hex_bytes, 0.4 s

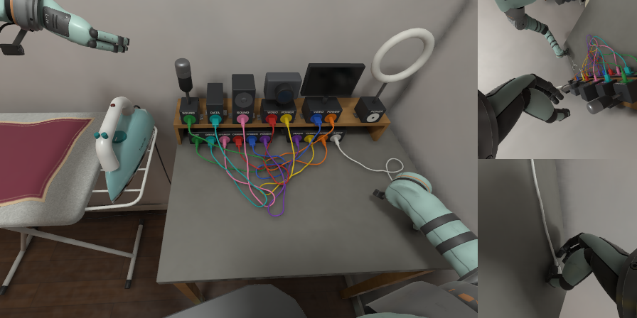R 540 605 241, 26 87 -43, 91 -7 40, 10, tips 13 24 90, 15 56 92, 5 37 62. L -237 225 464, 45 53 72, -85 0 53, 20, tips 13 -23 105, 18 -55 105, 4 -56 105. Base. Head -19 46. Camera 605, 3 79 61, 100 -3 0

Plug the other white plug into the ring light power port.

800800800800800800E8780781F7FB8077D58078008008008038027FA800800800BF5800800800800800800800800800800800800800800
